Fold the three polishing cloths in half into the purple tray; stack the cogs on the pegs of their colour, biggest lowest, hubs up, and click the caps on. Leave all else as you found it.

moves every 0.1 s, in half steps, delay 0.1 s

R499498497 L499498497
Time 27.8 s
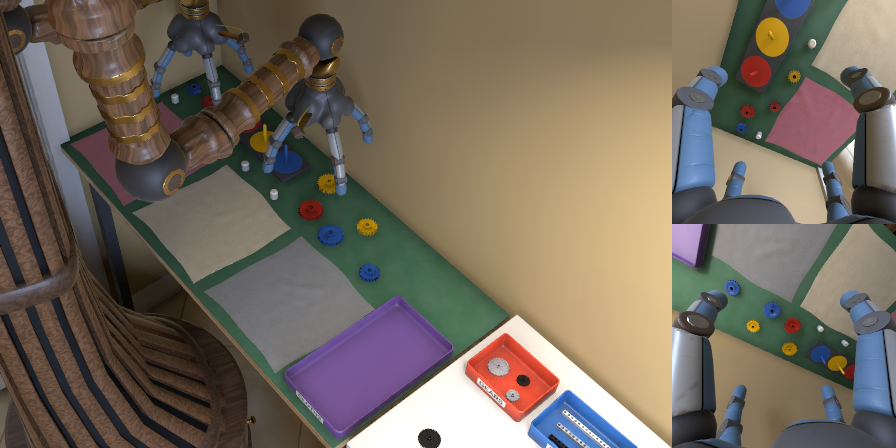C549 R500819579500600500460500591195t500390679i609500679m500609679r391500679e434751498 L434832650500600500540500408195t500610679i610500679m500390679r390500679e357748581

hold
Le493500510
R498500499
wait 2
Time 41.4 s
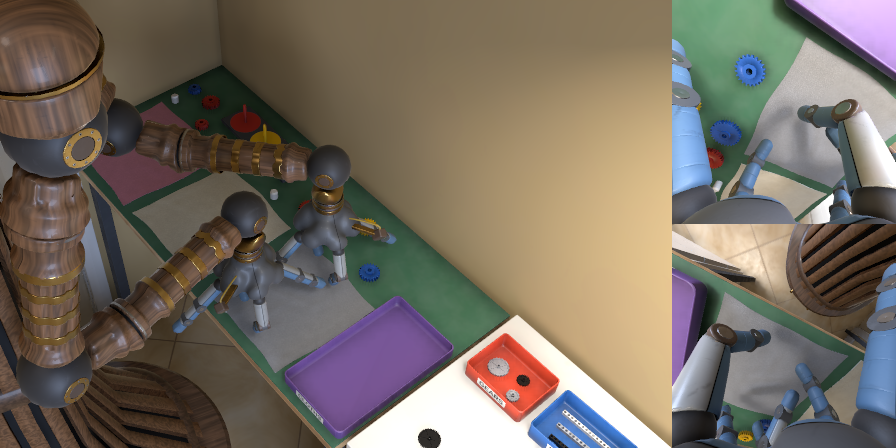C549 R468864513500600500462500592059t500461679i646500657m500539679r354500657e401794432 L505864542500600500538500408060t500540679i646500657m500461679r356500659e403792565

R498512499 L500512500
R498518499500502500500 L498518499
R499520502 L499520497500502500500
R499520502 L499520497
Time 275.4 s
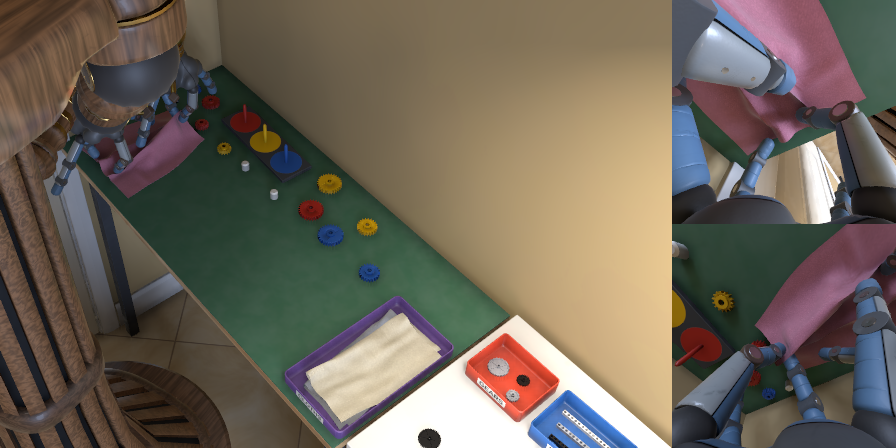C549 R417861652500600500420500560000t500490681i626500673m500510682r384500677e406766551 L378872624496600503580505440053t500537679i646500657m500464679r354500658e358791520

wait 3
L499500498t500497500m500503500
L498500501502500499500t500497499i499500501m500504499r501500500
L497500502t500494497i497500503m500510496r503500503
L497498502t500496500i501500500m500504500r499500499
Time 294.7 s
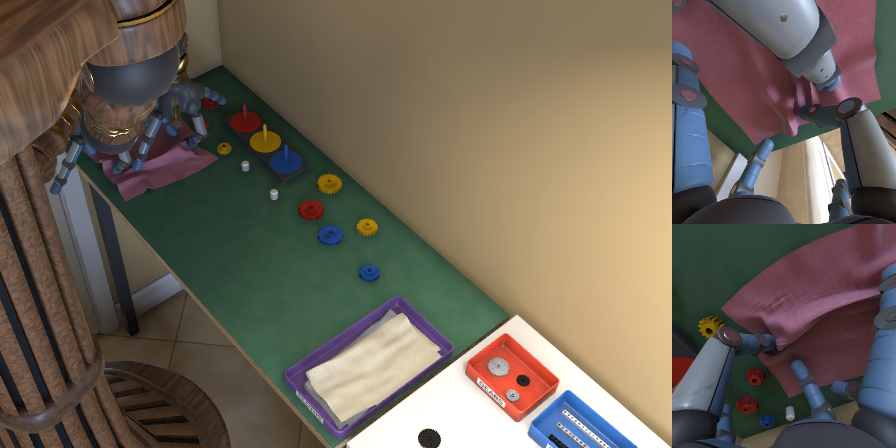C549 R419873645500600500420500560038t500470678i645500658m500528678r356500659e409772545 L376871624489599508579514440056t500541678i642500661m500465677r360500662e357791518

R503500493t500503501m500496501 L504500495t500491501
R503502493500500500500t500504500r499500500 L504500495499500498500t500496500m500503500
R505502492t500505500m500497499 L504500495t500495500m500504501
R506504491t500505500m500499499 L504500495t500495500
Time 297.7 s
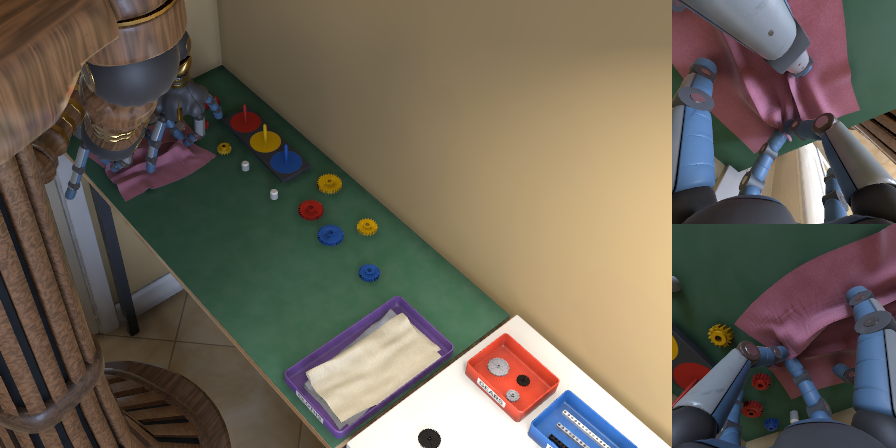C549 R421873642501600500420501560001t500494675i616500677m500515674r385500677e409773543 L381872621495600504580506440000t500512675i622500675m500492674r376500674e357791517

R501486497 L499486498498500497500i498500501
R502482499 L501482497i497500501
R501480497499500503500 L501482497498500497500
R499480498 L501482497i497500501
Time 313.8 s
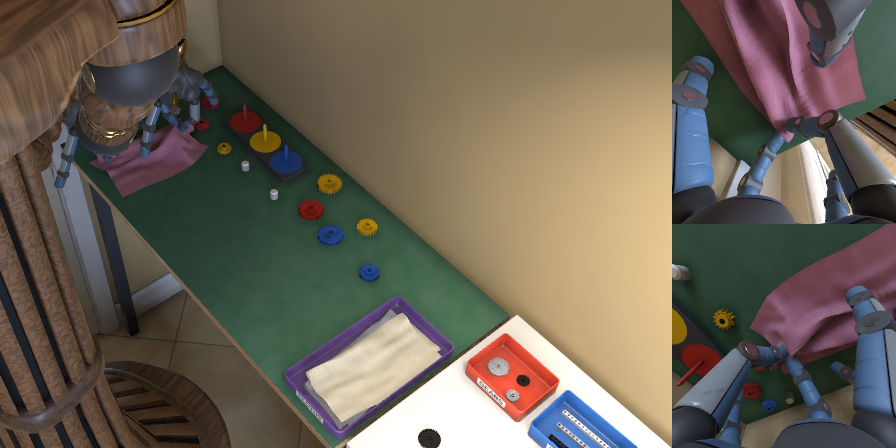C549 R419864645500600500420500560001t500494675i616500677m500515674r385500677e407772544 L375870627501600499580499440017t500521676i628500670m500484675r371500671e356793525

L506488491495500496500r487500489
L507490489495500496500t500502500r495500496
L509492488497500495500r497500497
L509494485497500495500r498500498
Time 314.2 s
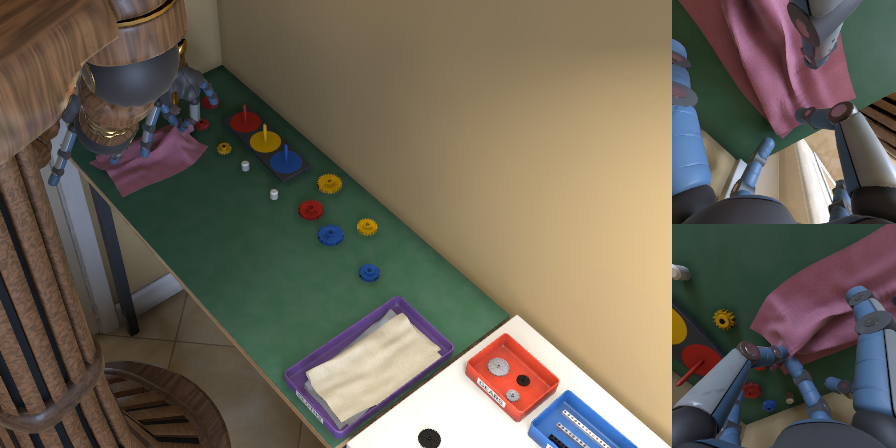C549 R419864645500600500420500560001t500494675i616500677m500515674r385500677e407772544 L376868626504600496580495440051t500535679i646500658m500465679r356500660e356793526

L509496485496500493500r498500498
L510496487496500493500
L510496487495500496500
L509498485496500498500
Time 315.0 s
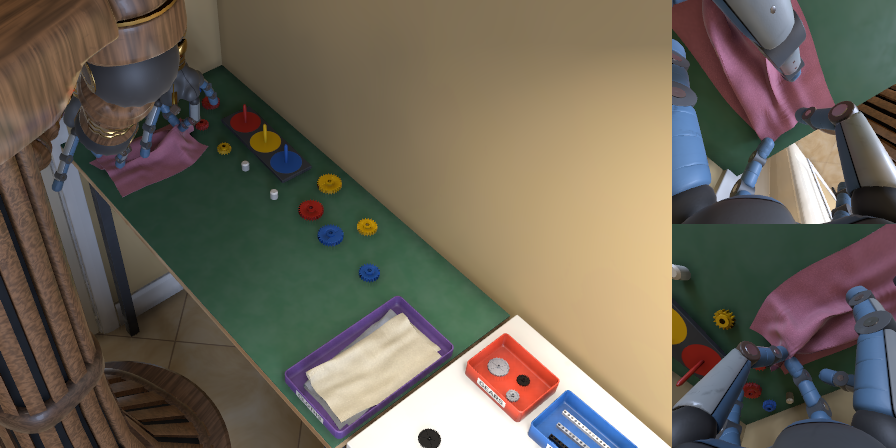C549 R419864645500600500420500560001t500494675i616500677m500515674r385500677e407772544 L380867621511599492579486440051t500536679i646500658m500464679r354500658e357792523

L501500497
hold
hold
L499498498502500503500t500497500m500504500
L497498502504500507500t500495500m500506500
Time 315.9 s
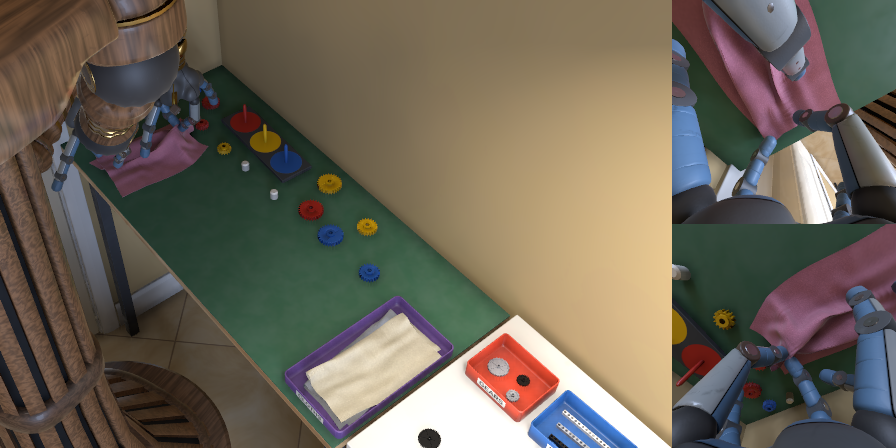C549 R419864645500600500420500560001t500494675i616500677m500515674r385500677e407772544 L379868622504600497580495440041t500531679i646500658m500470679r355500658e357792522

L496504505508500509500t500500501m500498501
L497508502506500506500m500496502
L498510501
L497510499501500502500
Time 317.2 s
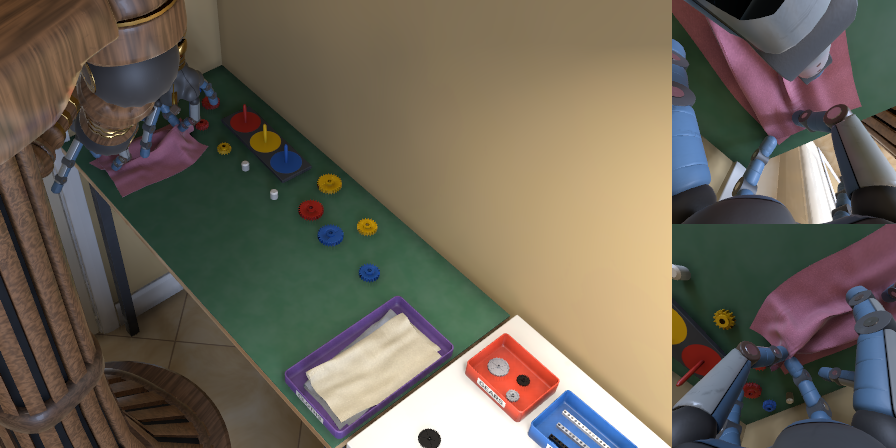C549 R419864645500600500420500560001t500494675i616500677m500515674r385500677e407772544 L378872625496600503580505440039t500530679i646500657m500470679r354500657e356792522

L501500497
L500502496
hold
L501500497
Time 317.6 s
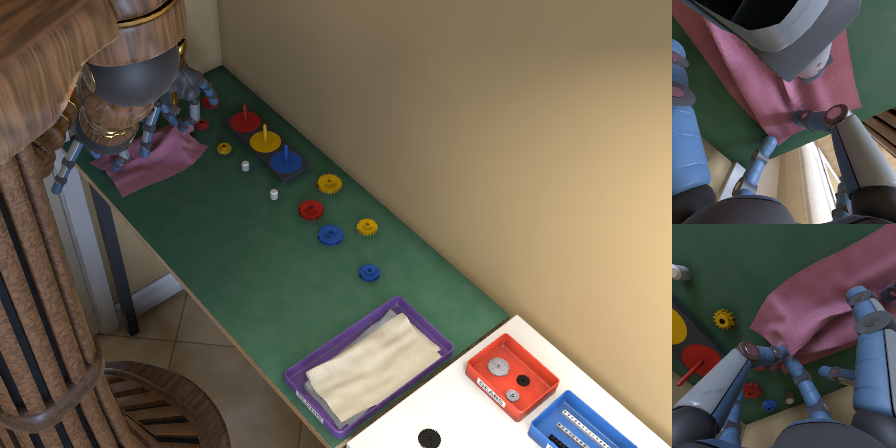C549 R419864645500600500420500560001t500494675i616500677m500515674r385500677e407772544 L377872624496600503580505440039t500530679i646500657m500470679r354500657e356792521

L502500499
L501502497
L499502498
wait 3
L502504496t500499500m500503499
L504506495t500494498i496500504m500509496r504500504
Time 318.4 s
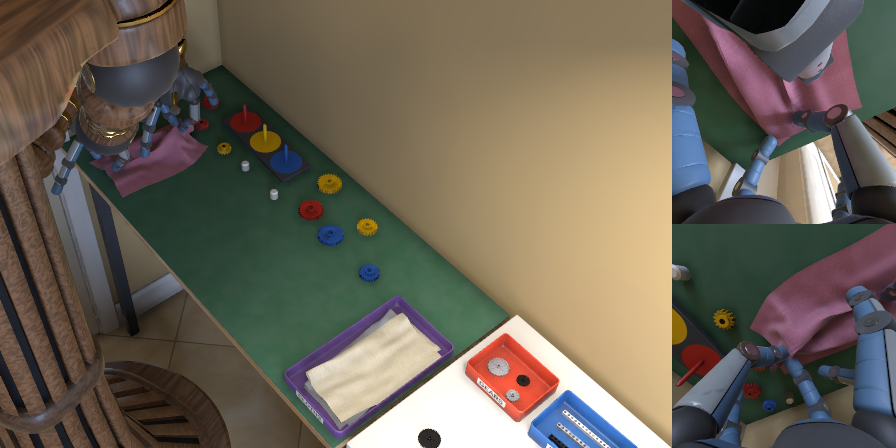C549 R419864645500600500420500560001t500494675i616500677m500515674r385500677e407772544 L378872624496600502580504440039t500529678i646500657m500470679r354500657e356792522

L504506495t500490496i493500506m500516493r507500506
L504504495t500490495i492500506m500516492r507500506
L504502495t500492496i492500506m500511495r508500506
L504500495i492500506r508500506
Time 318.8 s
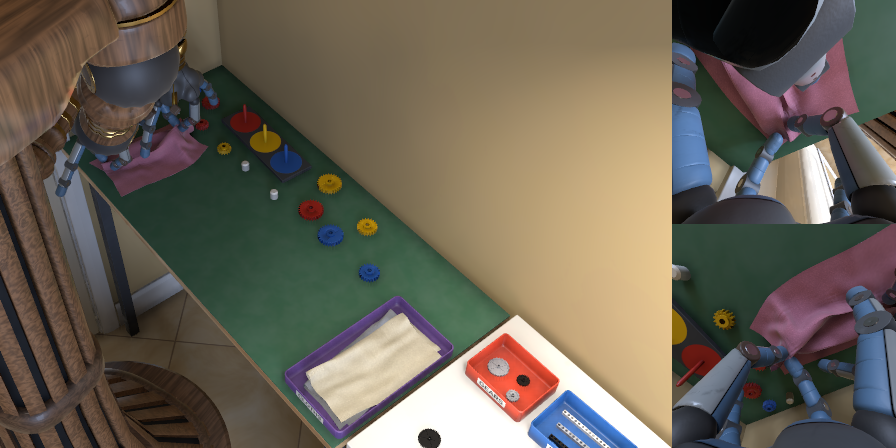C549 R419864645500600500420500560001t500494675i616500677m500515674r385500677e407772544 L378873624496600502580504440016t500520675i640500663m500484673r360500663e356792521

L503498493t500498500i492500505m500502500r508500506
L505498492i492500505r508500505
L506498494t500498500i492500505m500501500r508500505
L504498495t500498500i492500505m500502500r508500505
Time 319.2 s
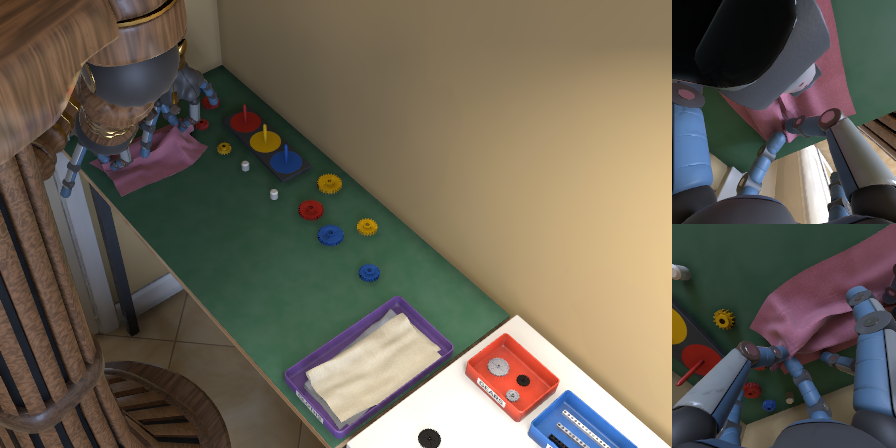C549 R419864645500600500420500560001t500494675i616500677m500515674r385500677e407772544 L379873623496600503580505440007t500516673i629500670m500489671r371500670e356792521

L502498496t500498500i491500505m500503500r508500504
Lt500498500i492500504r506500503
Lt500505506i523500484m500490508r478500484
Lt500504506m500491508
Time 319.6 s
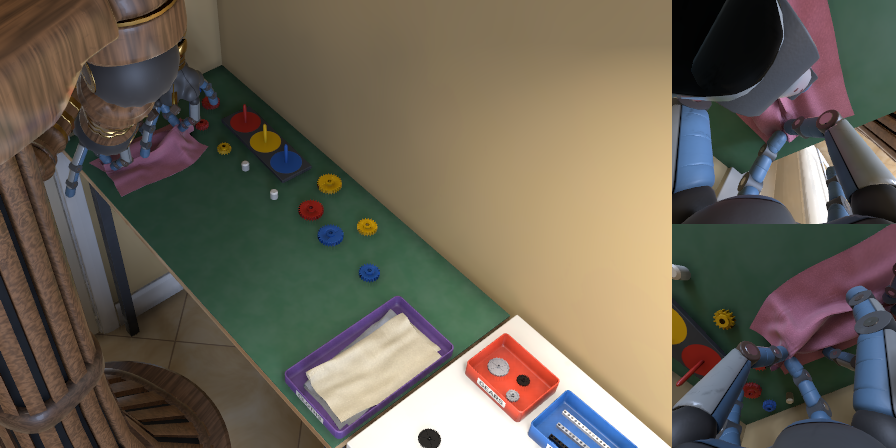C549 R419864645500600500420500560001t500494675i616500677m500515674r385500677e407772544 L380873623496600503580505440003t500514674i620500675m500491671r379500675e356792520

Lt500502504m500494506
Lt500499500i505500495m500502499r495500496
Lt500494497i496500503m500510495r506500505
Lt500491495i492500506m500515492
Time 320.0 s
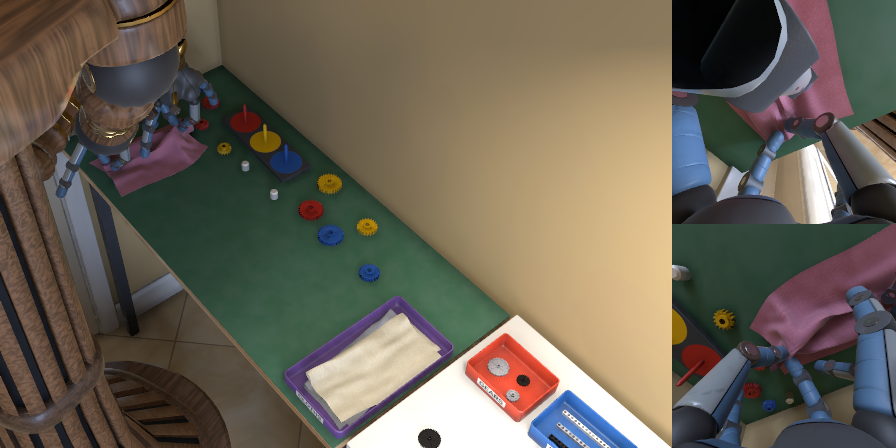C549 R419864645500600500420500560001t500494675i616500677m500515674r385500677e407772544 L380873623496600503580505440007t500514677i644500659m500487676r356500659e356792520

Li492500506r508500506
Li492500506m500509495r508500506
Lt500496498i492500505m500505497r508500506
L499498498t500497499i494500504m500504498r506500504
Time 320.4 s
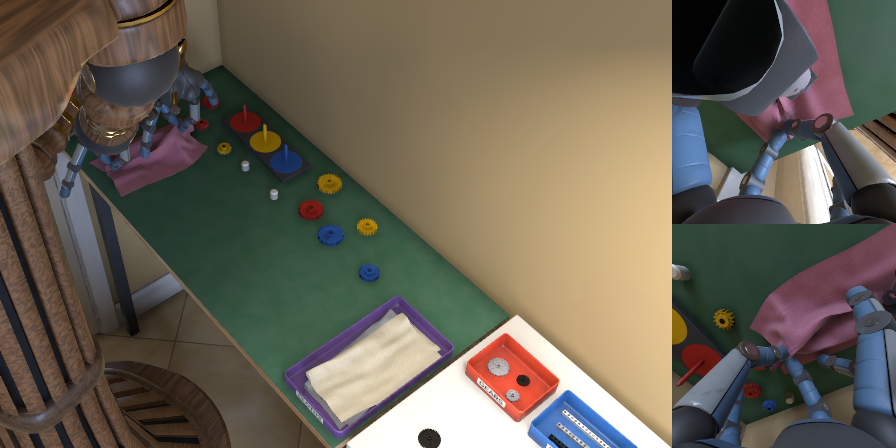C549 R419864645500600500420500560001t500494675i616500677m500515674r385500677e407772544 L380873623496600503580505440000t500511676i634500666m500492674r366500667e356792520

L499496498499500498500t500502500i502500499m500498500r498500499
L499492498498500497500t500508502i510500493m500489503r489500492
L499490498496500493500t500512503i514500489m500485504r488500490
L501488497495500491500i511500491r493500494
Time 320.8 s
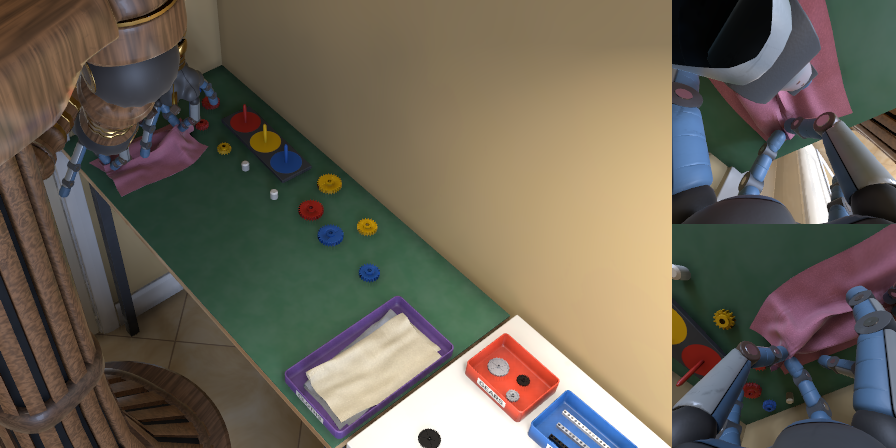C549 R419864645500600500420500560001t500494675i616500677m500515674r385500677e407772544 L380872623498600501580502440010t500516677i637500665m500486676r362500664e356792521

L499488498495500491500r495500496
L499490498495500491500r497500497
L501492497493500493500r495500496
L501494497493500493500r495500496
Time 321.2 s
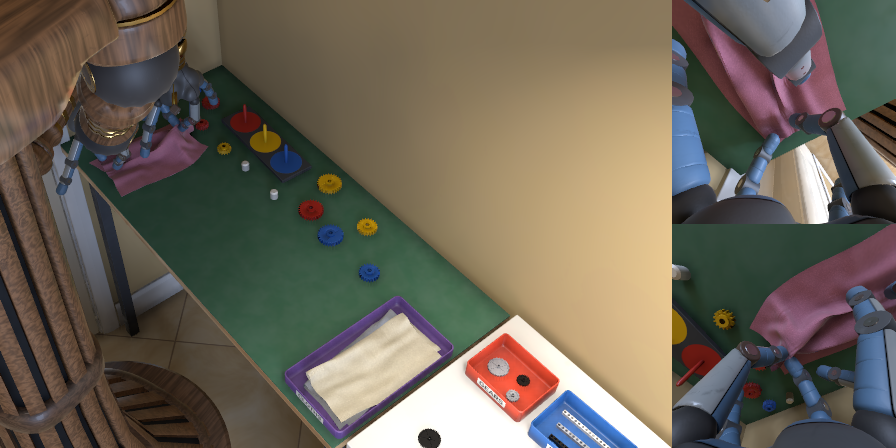C549 R419864645500600500420500560001t500494675i616500677m500515674r385500677e407772544 L380870623505600497580495440027t500524679i645500658m500477679r360500663e356792522

L498498497493500493500r495500496
L498500497496500493500r496500496
L499502498
L501504497r498500498
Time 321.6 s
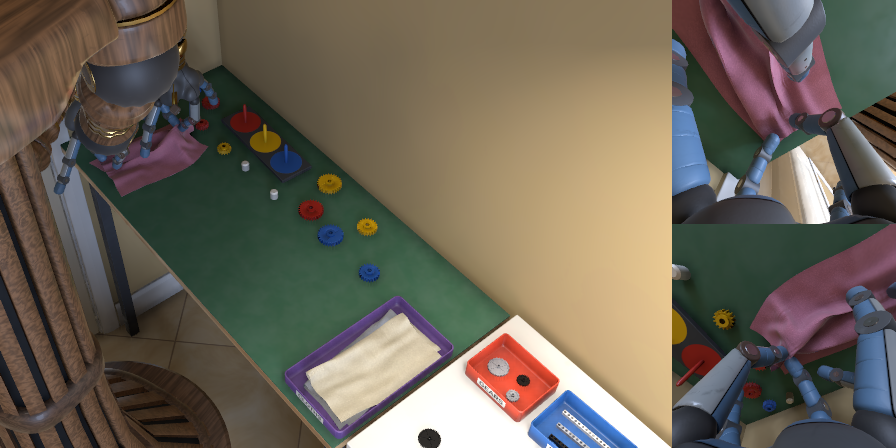C549 R419864645500600500420500560001t500494675i616500677m500515674r385500677e407772544 L380870622509599493579488440027t500524679i645500658m500477679r356500659e356793524

L501504497r495500496
L501502497
L500500500r498500498
hold
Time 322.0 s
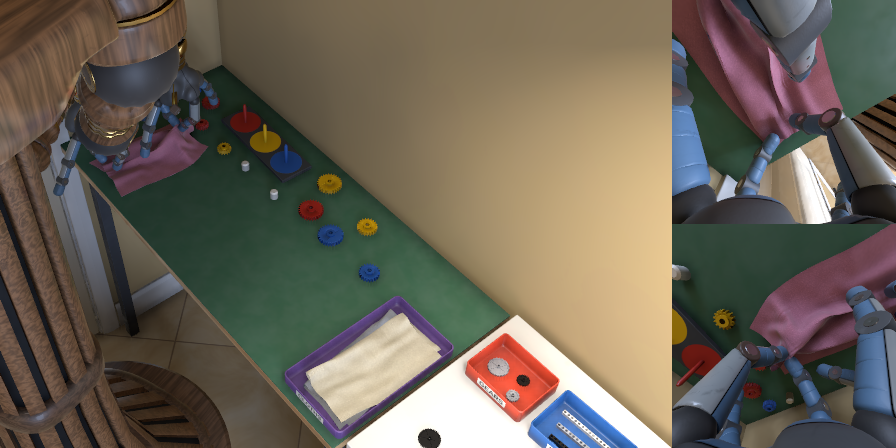C549 R419864645500600500420500560001t500494675i616500677m500515674r385500677e407772544 L380871622510599493579488440027t500524679i645500658m500477679r354500657e356793524

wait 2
L501500497
L501502497
L501504497
L501504497
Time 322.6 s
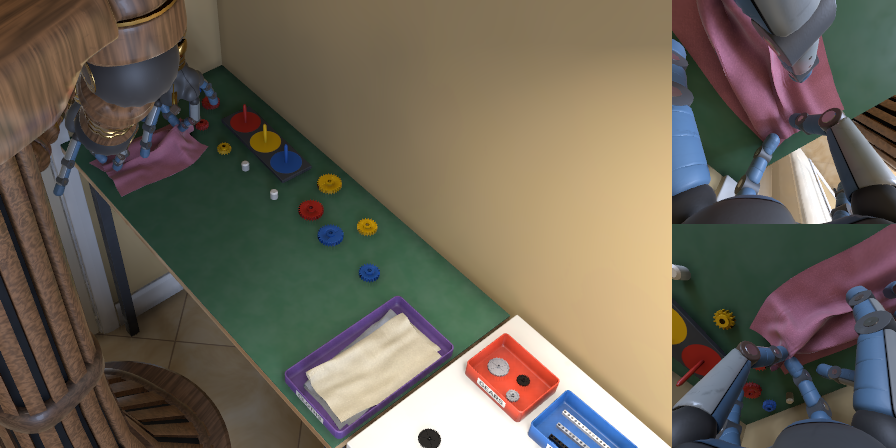C549 R419864645500600500420500560001t500494675i616500677m500515674r385500677e407772544 L380872622510599493579488440027t500524679i645500658m500477678r354500658e356793525

Lm500499501
L502502496m500498501
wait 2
L502504496m500497502
hold
L503502493
L506502491
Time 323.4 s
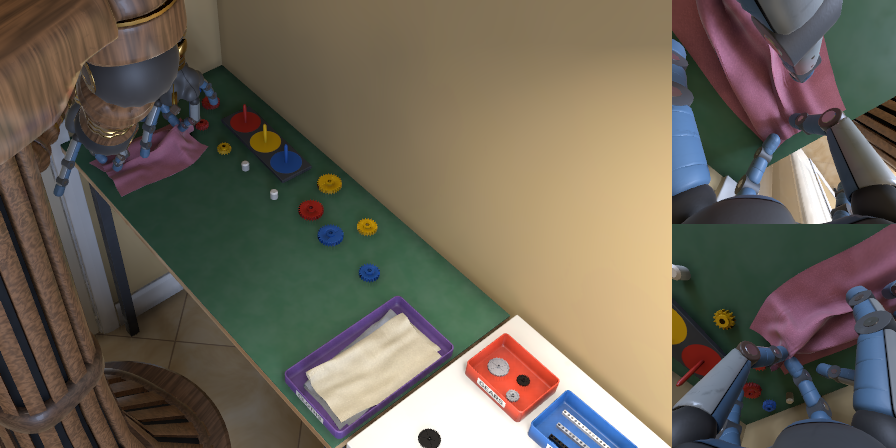C549 R419864645500600500420500560001t500494675i616500677m500515674r385500677e407772544 L379872623509599493579489440026t500524679i645500658m500478678r354500658e356793525

L510502489
L512504488m501497502
L510504487
L510502487
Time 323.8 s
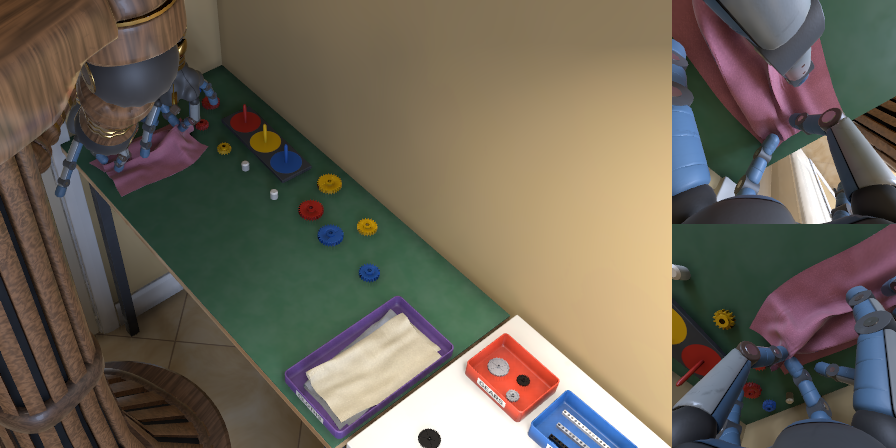C549 R419864645500600500420500560001t500494675i616500677m500515674r385500677e407772544 L381872622509599494579489440028t500524679i645500658m500475679r354500658e356793524

L510504487
L509504488m500500501
L509504488m499501501
L508504490
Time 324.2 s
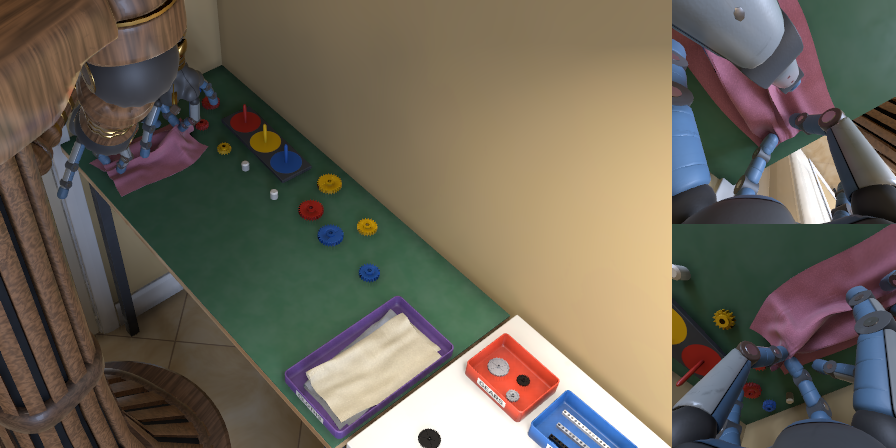C549 R419864645500600500420500560001t500494675i616500677m500515674r385500677e407772544 L382871620509599494579489440030t500524679i645500658m501474680r354500658e356792522

hold
L503504493m499501500
Lm499502500
Lm499502499
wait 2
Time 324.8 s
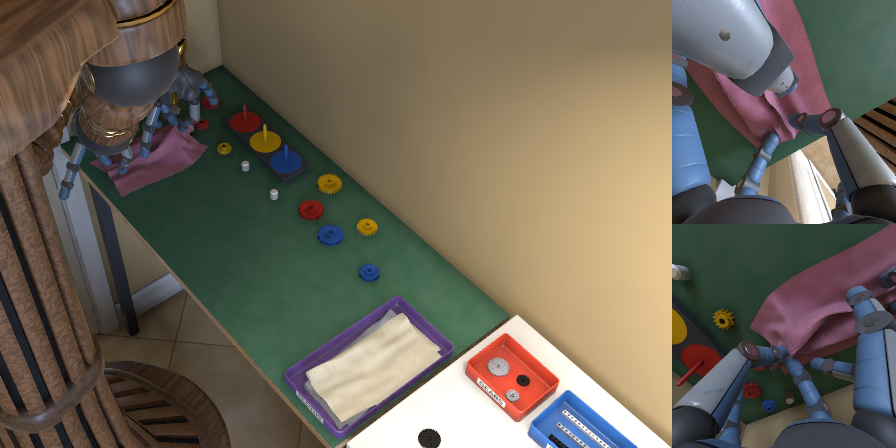C549 R419864645500600500420500560001t500494675i616500677m500515674r385500677e407772544 L383871620509599494579489440029t500524679i645500658m500475680r354500658e356792522

Lm499501500
hold
Lm499500500
hold
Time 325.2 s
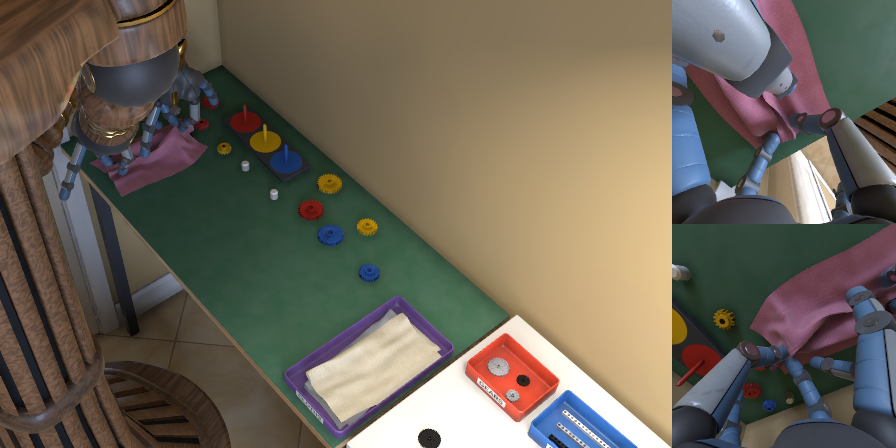C549 R419864645500600500420500560001t500494675i616500677m500515674r385500677e407772544 L383872619509599493579489440026t500524679i645500658m500477679r354500658e356792522

hold
L500504496500498504500
L500506496502498508500
L501506494505500509500
L503506493508500509500
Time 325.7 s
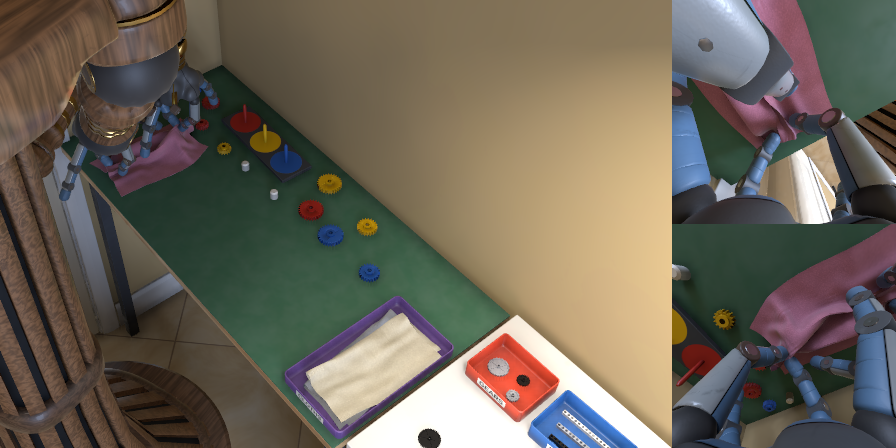C549 R419864645500600500420500560001t500494675i616500677m500515674r385500677e407772544 L383872619506600495580493440025t500524679i645500658m501479677r354500658e356792522

L504506495508500509500m498497502
L504506495505500509500t500497500m499499502
L503504493t500497499m499500500
L505506492t500492496i496500503m500507496r505500504
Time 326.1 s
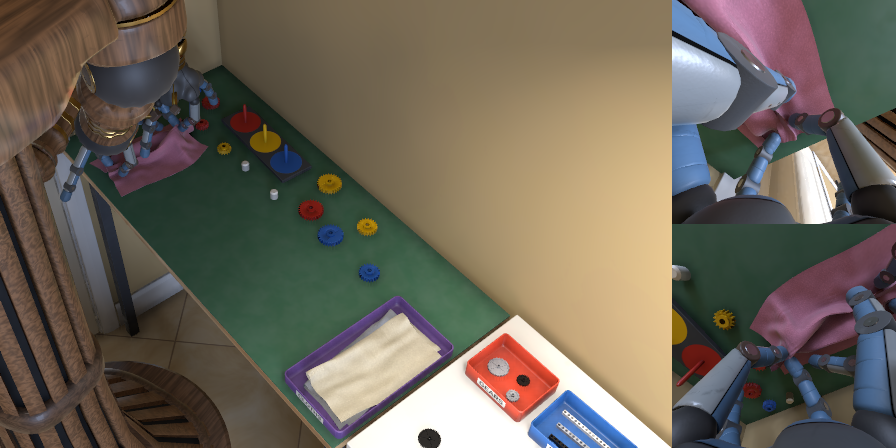C549 R419864645500600500420500560001t500494675i616500677m500515674r385500677e407772544 L383872619499600500580501440024t500523679i645500658m500479678r354500658e356791519

L506506491t500489494i493500506m500515492r507500506
L506504491t500490495i492500506m500515493r508500506
L505500492i492500506m500509496r508500506
L505498492i492500506r508500506
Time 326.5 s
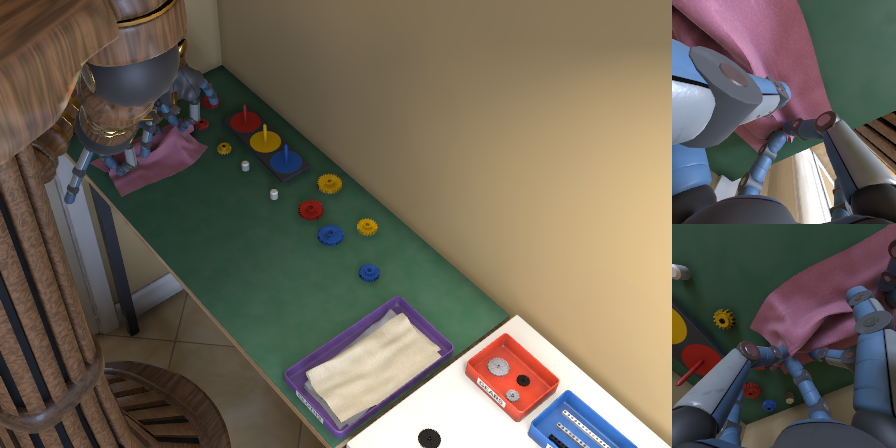C549 R419864646500600500420500560001t500494675i616500677m500515674r385500677e407772544 L384874618499600500580501440001t500512674i638500663m500492671r362500664e357791519

L506500494t500497499i492500505m500504499r508500505
L504500495i492500505r508500505
L504498495i492500505m500504498r508500505
L506498494t500495498i493500504m500505497r508500505
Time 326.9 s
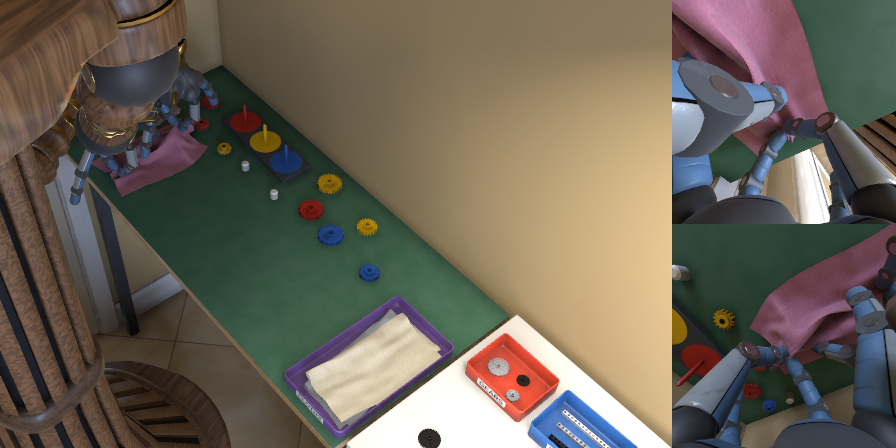C549 R419864645500600500420500560001t500494675i616500677m500515674r385500677e407772544 L385874618499600500580501440000t500512675i629500669m500492672r371500670e357791518

Li493500504r509500505
Li493500504r508500504
Li494500503m500506497
Li494500503r504500502
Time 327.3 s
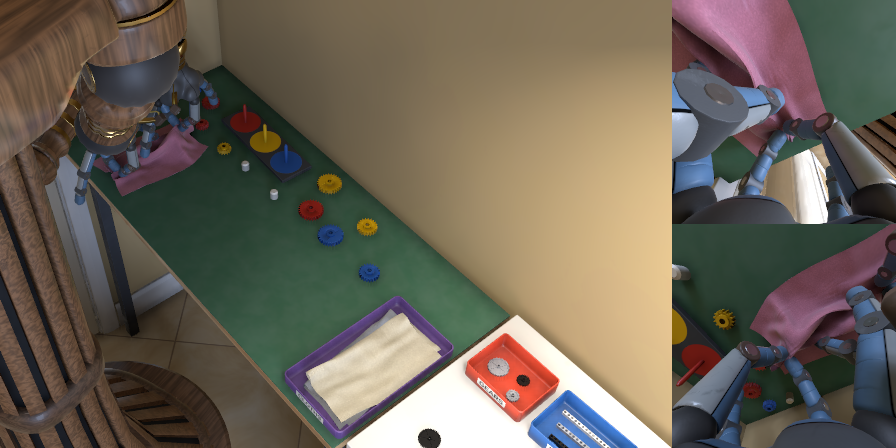C549 R419864645500600500420500560001t500494675i616500677m500515674r385500677e407772544 L386874617499600500580501440000t500511675i621500674m500492673r381500676e357791518

hold
L501500497
Lt500495497
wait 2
L499496498
R502496496 L500490500
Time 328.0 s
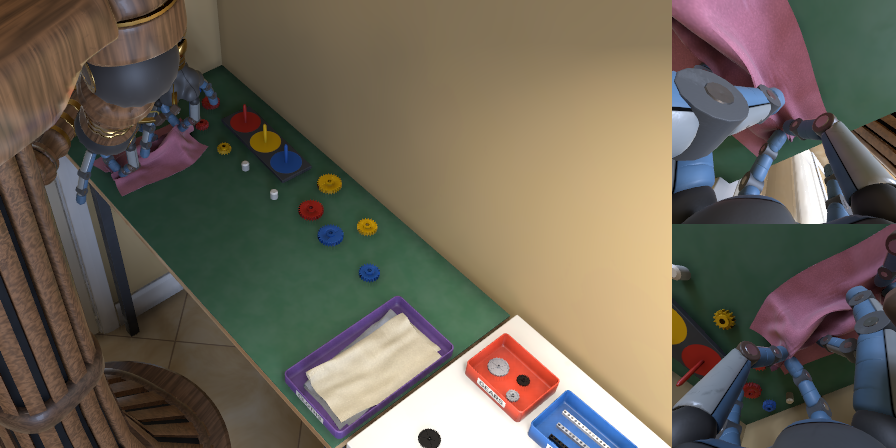C549 R419864645500600500420500560001t500494675i616500677m500515674r385500677e407772544 L386874617499600500580501440000t500512675i617500676m500492673r384500677e357791518

R502494496 L498486501
R501494494 L497482502502500499500
R501492494 L496480500
R501492494 L497482499
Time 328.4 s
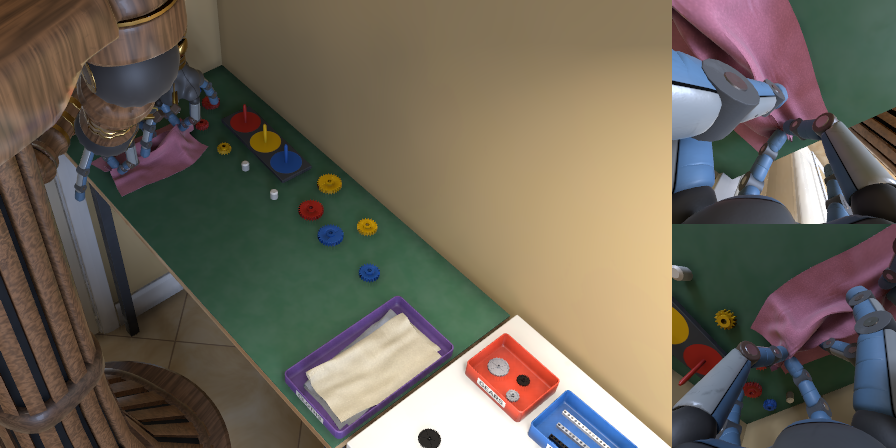C549 R419864645500600500420500560001t500494675i616500677m500515674r385500677e407772544 L385871618500600500580500440000t500512675i616500677m500492673r384500677e357791518

R502492496 L497482499
R504494495 L496482500
R504494495 L496480500
R502492496 L498480501
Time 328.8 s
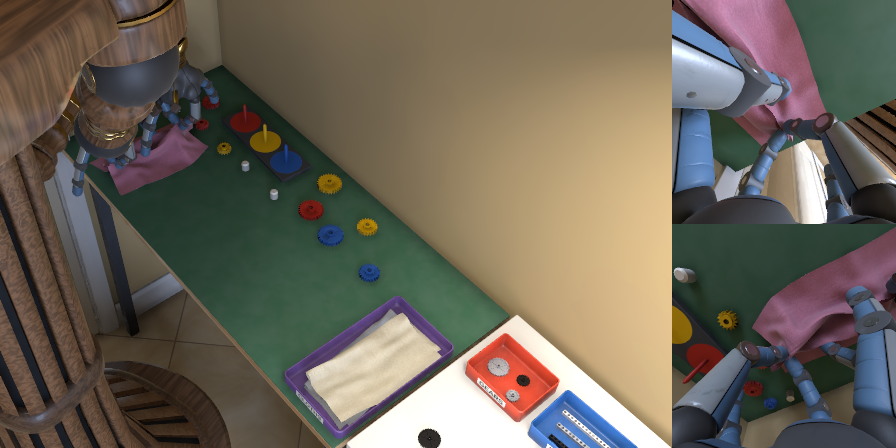C549 R419862645500600500420500560001t500494675i616500677m500515674r385500677e406772543 L384867618500600500580500440000t500512675i616500677m500492673r384500677e357791517

R502492496 L497482499
R502492496 L497482499
R501492494 L497482499
R501494494 L499484498
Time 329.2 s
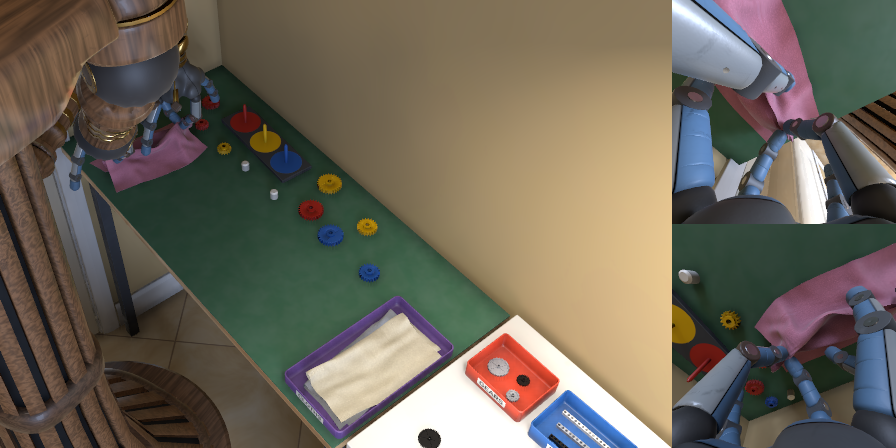C549 R420861644500600500420500560001t500494675i616500677m500515674r385500677e406773542 L384863619500600500580500440000t500512675i616500677m500492673r384500677e357791517

R502496496 L499488498
L499492498
hold
hold
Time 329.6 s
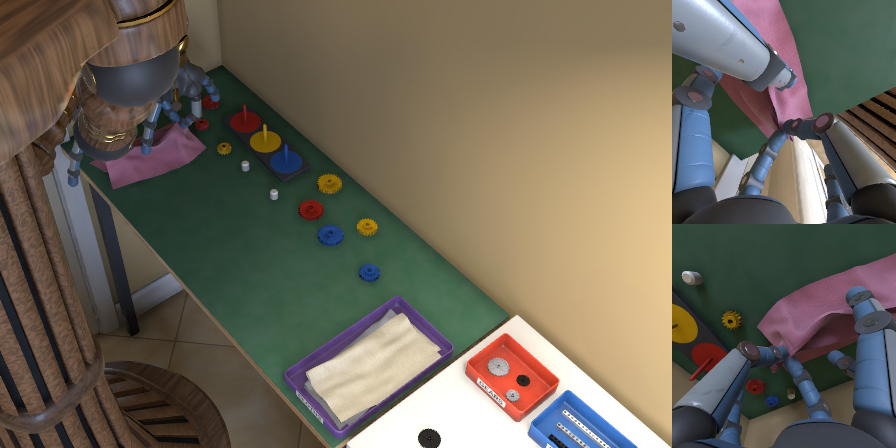C549 R420860644500600500420500560001t500494675i616500677m500515674r385500677e406773542 L383861619500600500580500440000t500512675i616500677m500492673r384500677e357791518

L501498497
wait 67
R502484496 L500484496
R504470495 L498470492
R506458491 L496458490499502498500
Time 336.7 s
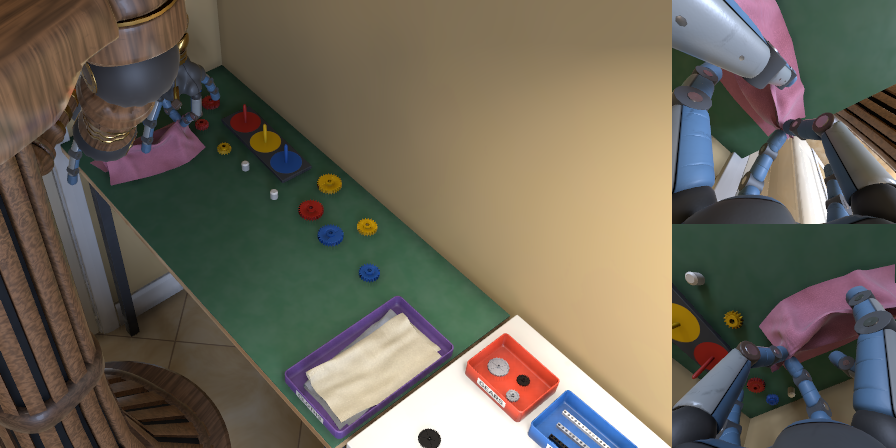C549 R420858644500600500420500560001t500494675i616500677m500515674r385500677e406773542 L383858619500600500580500440000t500512675i616500677m500492673r384500677e357791517

R510450487500504500500 L498450489499504498500e504500502
R513448483500508500500 L500448488498508501500e502500503
R514454477500510500500 L503452489498512501500
R515462472500514500500 L505462490500514500500
